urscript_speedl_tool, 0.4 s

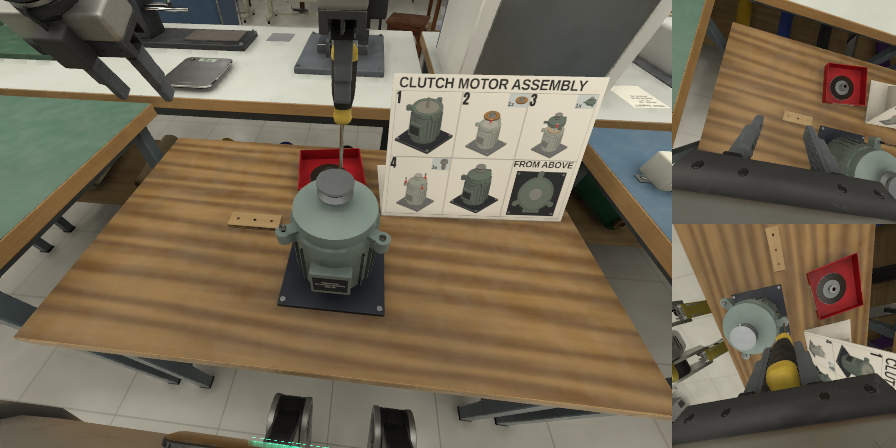R 10 161 367, 0 100 0, 8 0 100, 29. L -272 172 384, 3 91 40, 100 0 -8, 56. Base. Head 6 51. Camera 490, 0 78 63, 100 0 0

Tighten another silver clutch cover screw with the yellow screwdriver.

speedl(in_tool([0.002, -0.002, 0.000, 0.01, -0.01, 2.17]), a=5) # right
rq_move(254) # right
speedl(in_tool([0.000, 0.000, 0.000, 0.00, 0.00, 0.00]), a=5) # left
rq_move(124) # left
set_base([0.000, 0.000, 0.000])
set_head([0.00, 0.00])
